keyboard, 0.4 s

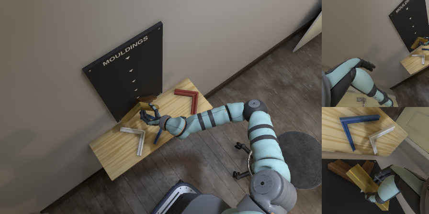R -67 1031 349, -46 13 88, -67 59 -44, 30, tips 13 17 104, 18 60 105, 4 60 105. L -160 597 -157, 0 100 0, 75 0 -66, 81, tips 13 10 103, 18 -89 104, 3 -89 105. Base. Camera 1235, 0 95 33, 100 0 0

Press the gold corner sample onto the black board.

R> d3 r10 w34 i8 q7 l3 x15 thumb 1 -1 1
